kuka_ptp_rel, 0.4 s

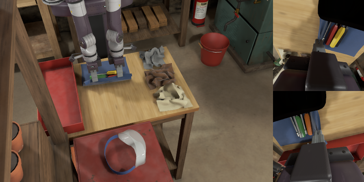R joints -19 39 45 81 -12 9 -60, 436 -71 866, 12 1 -99, 99 1 12, 2. L joints -21 47 31 90 -26 6 -43, 437 58 867, 13 0 -99, -99 0 -13, 2. Torso joints 814. Base. Camera 1479 -89 1874, -66 15 -74, 25 97 -3

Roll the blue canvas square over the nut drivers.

R: PTP_REL {A1 -1.84, A2 -14.11, A3 17.86, A4 -4.64, A5 -17.00, A6 -1.62, A7 18.56}
R: GRIP(2.9)
L: PTP_REL {A1 -2.00, A2 -16.94, A3 24.16, A4 -9.50, A5 -14.69, A6 0.33, A7 16.28}
L: GRIP(2.3)
